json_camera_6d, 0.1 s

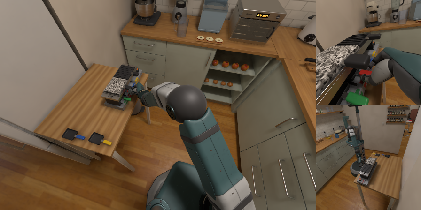R -181 -93 839, -75 17 64, 28 -80 53, 6, tips 16 31 124, 16 58 126, 7 45 62. Base. Head 33 56. Camera 698, 0 -56 -83
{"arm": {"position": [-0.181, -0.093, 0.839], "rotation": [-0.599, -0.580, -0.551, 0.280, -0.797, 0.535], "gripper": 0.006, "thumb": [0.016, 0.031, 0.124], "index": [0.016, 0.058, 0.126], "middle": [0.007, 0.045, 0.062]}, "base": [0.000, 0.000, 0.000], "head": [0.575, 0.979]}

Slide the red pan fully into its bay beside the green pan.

{"arm": {"position": [-0.181, -0.093, 0.839], "rotation": [-0.599, -0.581, -0.552, 0.280, -0.797, 0.535], "gripper": 0.000, "thumb": [0.018, 0.046, 0.119], "index": [0.018, 0.044, 0.120], "middle": [0.007, 0.045, 0.062]}, "base": [0.000, 0.000, 0.000], "head": [0.574, 0.979]}
